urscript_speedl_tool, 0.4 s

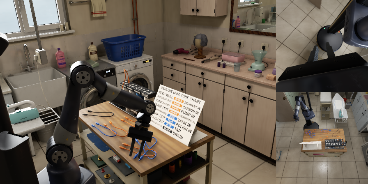R -59 709 987, -30 86 -42, -95 -31 5, 28. Base. Camera 935, -2 37 93, 100 6 0

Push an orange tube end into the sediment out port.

speedl(in_tool([0.000, 0.000, 0.000, 0.00, 0.00, 0.00]), a=5)
rq_move(189)
set_base([0.033, 0.121, -0.233])
